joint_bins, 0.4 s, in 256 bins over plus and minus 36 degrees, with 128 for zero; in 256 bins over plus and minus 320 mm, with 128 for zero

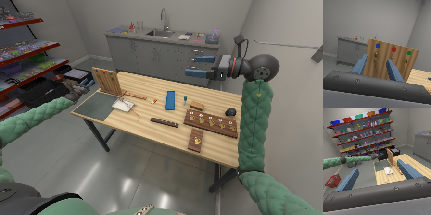R joints 32 15 -9 136 -105 78 -8, 600 -32 539, 30 94 -15, 95 -30 1, 110. L joints 34 64 -49 66 -133 -32 27, 912 749 193, 97 -18 17, -19 -98 1, 55. Torso joints 772. Camera 142 19 754, 70 11 -71, 16 -99 0

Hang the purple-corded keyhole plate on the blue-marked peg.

128 128 128 128 128 128 128 255 148 158 97 158 111 175 163 127 128
